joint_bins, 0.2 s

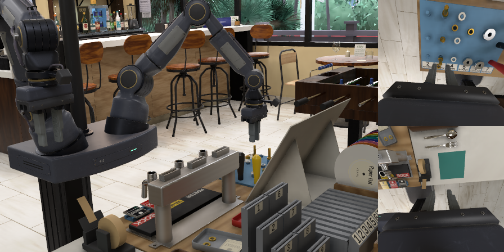R joints 1 15 -22 86 -14 73 -19, 431 -411 312, 0 0 -100, 0 -100 0, 30. L joints 20 35 -19 96 -8 40 -29, 417 455 92, 0 0 -100, 1 -100 0, 21. Torso joints 574. Base. Camera 1292 -951 579, -63 74 -25, 77 64 -4

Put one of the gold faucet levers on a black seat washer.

128 128 128 128 128 128 128 69 130 130 128 127 129 127 126 49 128 128 128 128
